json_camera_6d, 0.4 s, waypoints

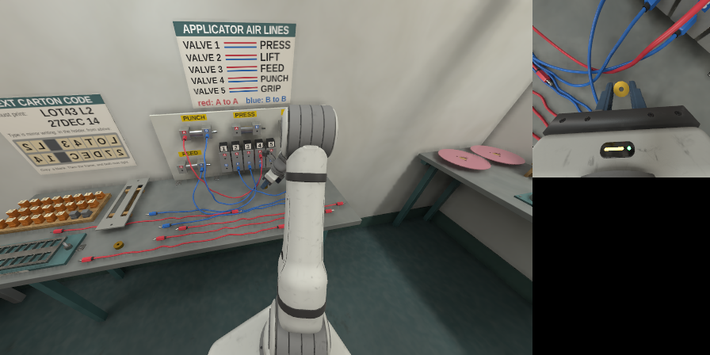R -6 34 865, -44 54 72, 51 -51 69, 28. Base. Head -29 37. Camera 601, 0 -80 -60
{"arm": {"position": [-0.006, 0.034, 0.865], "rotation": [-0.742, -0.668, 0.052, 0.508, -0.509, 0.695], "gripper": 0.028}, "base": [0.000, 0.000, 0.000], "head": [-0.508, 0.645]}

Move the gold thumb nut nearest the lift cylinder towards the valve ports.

{"arm": {"position": [-0.022, 0.057, 0.884], "rotation": [-0.742, -0.668, 0.051, 0.507, -0.511, 0.694], "gripper": 0.000}, "base": [0.000, 0.000, 0.000], "head": [-0.508, 0.645]}
